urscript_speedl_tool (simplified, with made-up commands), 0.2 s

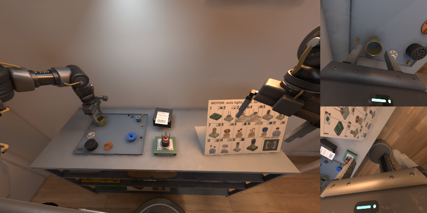R 299 249 195, 0 100 0, 70 0 -71, 110. L -396 510 463, 0 100 0, 1 0 -100, 67. Base. Camera 589, 0 67 74, 100 0 0

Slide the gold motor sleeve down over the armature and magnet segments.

right: speedl(in_tool([0.000, 0.000, 0.000, 0.00, 0.00, 0.00]), a=5)
right: rq_move(0)
left: speedl(in_tool([0.004, 0.004, 0.026, 0.00, 0.00, 0.00]), a=5)
left: rq_move(101)
set_base([0.000, 0.000, 0.00])
